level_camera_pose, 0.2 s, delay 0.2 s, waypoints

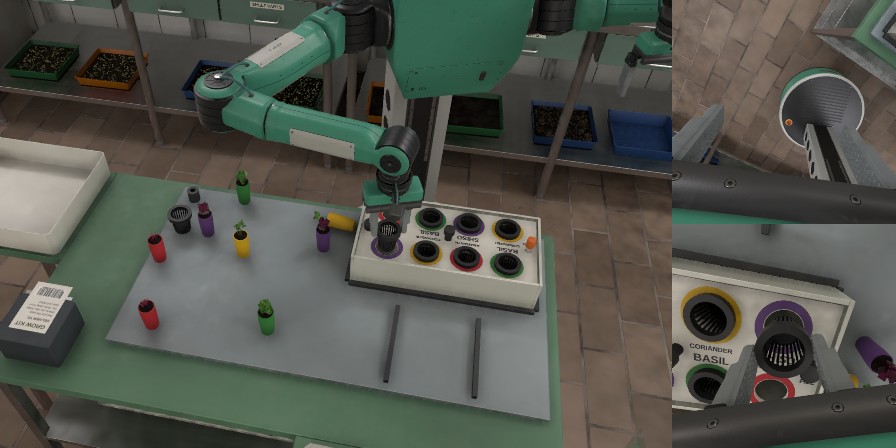R 117 961 897, 0 100 0, -99 0 -16, 51. L 665 772 1131, 0 100 0, -99 0 -17, 110. Base. Camera 1110, 1 73 69, 100 -1 0
R529740474500600500401500484051 L666693533500600500401500483110 B500500500

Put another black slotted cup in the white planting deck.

R529748474499600500401499483049
